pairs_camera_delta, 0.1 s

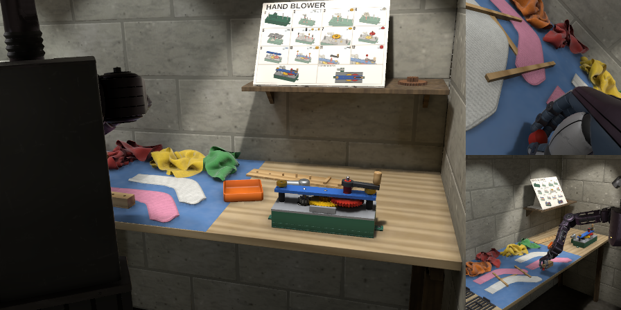R -475 124 1488, 3 95 30, 21 -30 93, 10, tips 12 27 104, 21 49 105, 5 51 105, -9 36 47, -18 35 43. Base. Camera 579, -4 -96 -29

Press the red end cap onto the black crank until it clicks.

position x=+51 y=-18 z=-7 rotation rx=-0.2 ry=+0.0 rz=-0.1 grip=-10 thumb thumb_x=+2 thumb_y=+16 thumb_z=-6 index index_x=-2 index_y=-9 index_z=-3 middle middle_x=+0 middle_y=-8 middle_z=-3 ring ring_x=+0 ring_y=+0 ring_z=+0 little little_x=+0 little_y=+0 little_z=+0 | base forward=+0 left=+0 turn_left=+0.0
